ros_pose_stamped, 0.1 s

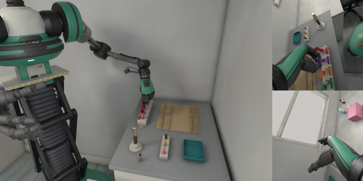R 536 -148 435, 59 79 17, 79 -53 -31, 96, tips 15 -12 123, 21 106 124, 4 106 125, -13 107 122, -28 104 102. L 308 447 116, -22 16 -96, -79 55 28, 9, tips 16 -36 124, 25 -63 126, 6 -57 124, -9 -40 59, -21 -40 54. Base. Camera 931 -231 610, -65 64 -42, 71 70 -4
right_pose: {position: {x: 0.5358, y: -0.1482, z: 0.4348}, orientation: {x: -0.613, y: -0.194, z: -0.622, w: 0.446}}
right_gripper: {position: 0.0960}
right_thumb: {thumb_x: 0.0150, thumb_y: -0.0120, thumb_z: 0.1231}
right_index: {index_x: 0.0211, index_y: 0.1056, index_z: 0.1242}
right_middle: {middle_x: 0.0039, middle_y: 0.1062, middle_z: 0.1253}
right_ring: {ring_x: -0.0125, ring_y: 0.1067, ring_z: 0.1216}
right_little: {little_x: -0.0281, little_y: 0.1044, little_z: 0.1022}
left_pose: {position: {x: 0.3080, y: 0.4470, z: 0.1162}, orientation: {x: 0.459, y: -0.877, z: -0.125, w: 0.062}}
left_gripper: {position: 0.0089}
left_thumb: {thumb_x: 0.0164, thumb_y: -0.0359, thumb_z: 0.1237}
left_index: {index_x: 0.0245, index_y: -0.0626, index_z: 0.1257}
left_middle: {middle_x: 0.0055, middle_y: -0.0569, middle_z: 0.1238}
left_ring: {ring_x: -0.0095, ring_y: -0.0404, ring_z: 0.0593}
left_little: {little_x: -0.0215, little_y: -0.0400, little_z: 0.0539}
base: {forward: 0.0000, left: 0.0000, turn_left: 0.000}

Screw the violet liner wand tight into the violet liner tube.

right_pose: {position: {x: 0.5350, y: -0.1485, z: 0.4351}, orientation: {x: -0.613, y: -0.194, z: -0.623, w: 0.446}}
left_pose: {position: {x: 0.3076, y: 0.4467, z: 0.1163}, orientation: {x: 0.657, y: -0.742, z: -0.102, w: 0.090}}
left_gripper: {position: 0.0113}
left_thumb: {thumb_x: 0.0164, thumb_y: -0.0344, thumb_z: 0.1237}
left_index: {index_x: 0.0245, index_y: -0.0646, index_z: 0.1256}
left_middle: {middle_x: 0.0055, middle_y: -0.0594, middle_z: 0.1238}
left_ring: {ring_x: -0.0095, ring_y: -0.0404, ring_z: 0.0596}
left_little: {little_x: -0.0208, little_y: -0.0398, little_z: 0.0534}
base: {forward: 0.0001, left: 0.0001, turn_left: 0.000}
